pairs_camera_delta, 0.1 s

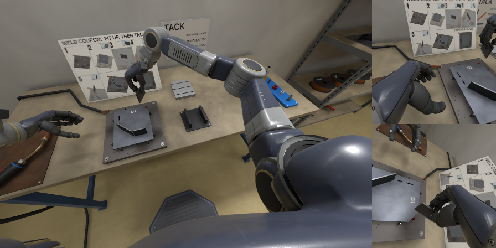R -211 -152 572, -2 58 81, -100 -9 4, 0, tips 15 40 124, 24 54 125, 6 54 125, -10 43 56, -22 41 51. L -422 11 487, 57 30 77, 33 77 -55, 64, tips 15 -7 124, 21 -86 126, 4 -86 125, -12 -87 122, -27 -89 109. Base. Camera 508, 0 -58 -81

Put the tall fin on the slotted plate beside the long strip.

R: position x=-24 y=+15 z=-14 rotation rx=+0.5 ry=-5.3 rz=-6.6 grip=+1 thumb thumb_x=+1 thumb_y=+16 thumb_z=-6 index index_x=-2 index_y=-8 index_z=-3 middle middle_x=-1 middle_y=-8 middle_z=-4 ring ring_x=+0 ring_y=+0 ring_z=+0 little little_x=+1 little_y=+0 little_z=+0 | L: position x=+0 y=+0 z=+0 grip=-1 thumb thumb_x=+1 thumb_y=+0 thumb_z=+0 index index_x=+0 index_y=+0 index_z=+0 middle middle_x=+0 middle_y=+1 middle_z=+0 ring ring_x=-1 ring_y=+0 ring_z=-1 little little_x=+0 little_y=+1 little_z=+0 | base forward=+0 left=+0 turn_left=+0.0
